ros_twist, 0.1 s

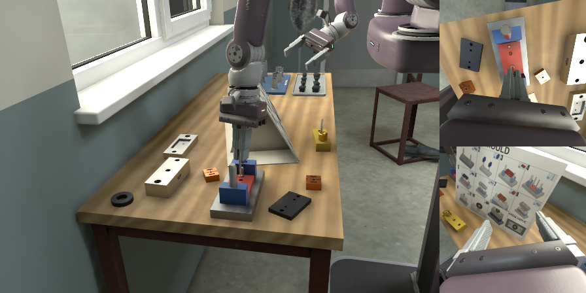R 348 -223 201, 68 59 -44, 73 -62 30, 94. L 432 322 99, 4 13 -99, 95 -32 0, 3. Base. Camera 261 1078 471, 26 -87 -41, -97 -26 -6

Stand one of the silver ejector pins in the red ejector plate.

right_twist: {linear: {x: 0.000, y: 0.000, z: 0.000}, angular: {x: 0.00, y: 0.00, z: 0.00}}
right_gripper: {position: 0.094}
left_twist: {linear: {x: 0.002, y: -0.006, z: -0.016}, angular: {x: 0.00, y: 0.00, z: 0.00}}
left_gripper: {position: 0.000}
cmd_vel: {linear: {x: 0.000, y: 0.000}, angular: {z: 0.00}}
